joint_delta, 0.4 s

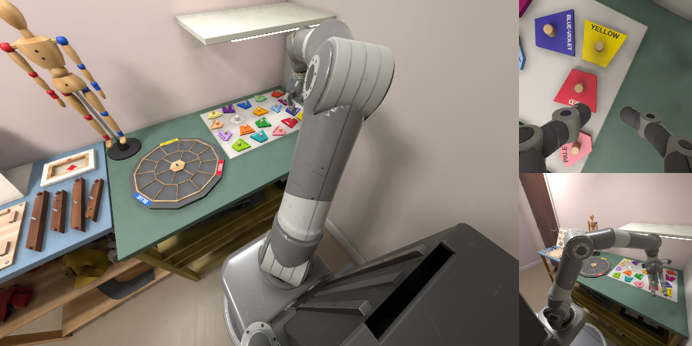R joints 56 20 23 86 -40 76 109, 515 -410 100, 7 -25 -97, -93 -37 3, 33, tips 0 -29 176, 30 122 159, 0 27 178, -30 124 157. Torso joints 515. Base. Camera 4 117 557, 52 -32 -79, -52 -85 0

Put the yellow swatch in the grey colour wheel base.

R489557488450447417590501t500500500i500503498m500500500r500500500 B500500500
